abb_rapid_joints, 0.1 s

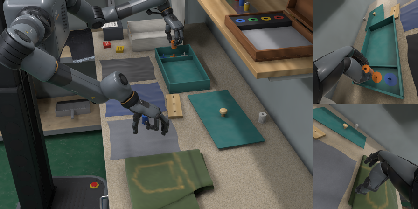R joints 40 106 -81 131 20 -30 84, 468 -347 925, 0 -1 -100, 100 1 0, 80, tips 17 -2 123, 28 95 125, 6 95 125, -13 40 67. L joints 19 41 12 76 66 -84 -55, 574 465 900, 0 0 -100, -71 71 0, 22, tips 16 -26 123, 25 -63 125, 6 -65 124, -14 -43 56. Torso joints 707. Base. Camera 523 -1598 1805, -2 85 -53, 100 1 -3
T_ROB_R: MoveAbsJ [39.9,105.6,-81.4,130.8,20.5,-30.0,84.1], vmax, fine, tool0;
T_ROB_R: g_MoveTo 80.2;
T_ROB_R: Set_thumb [16.6,-1.9,123.4];
T_ROB_R: Set_index [28.0,94.7,124.5];
T_ROB_R: Set_middle [5.6,95.0,124.7];
T_ROB_R: Set_ring [-13.1,40.1,66.5];
T_ROB_L: MoveAbsJ [19.4,40.6,11.8,76.3,65.6,-84.1,-54.9], vmax, fine, tool0;
T_ROB_L: g_MoveTo 21.6;
T_ROB_L: Set_thumb [16.4,-25.7,123.1];
T_ROB_L: Set_index [24.9,-62.9,124.9];
T_ROB_L: Set_middle [5.6,-64.8,123.8];
T_ROB_L: Set_ring [-13.6,-42.7,56.2];
Set_torso [707.4];
Set_base [0.0,0.0,0.0];

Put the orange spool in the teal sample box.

T_ROB_R: MoveAbsJ [39.9,105.7,-81.4,130.8,20.5,-29.9,84.1], vmax, fine, tool0;
T_ROB_R: g_MoveTo 79.8;
T_ROB_R: Set_thumb [16.7,-1.8,123.4];
T_ROB_R: Set_index [27.7,95.0,124.5];
T_ROB_R: Set_middle [5.6,95.2,124.7];
T_ROB_R: Set_ring [-13.1,40.0,66.6];
T_ROB_L: MoveAbsJ [20.2,40.4,11.1,72.5,65.2,-82.0,-57.7], vmax, fine, tool0;
T_ROB_L: g_MoveTo 7.1;
T_ROB_L: Set_thumb [18.1,-37.3,120.3];
T_ROB_L: Set_index [24.0,-55.1,122.7];
T_ROB_L: Set_middle [5.6,-61.1,123.1];
T_ROB_L: Set_ring [-13.4,-42.5,56.5];
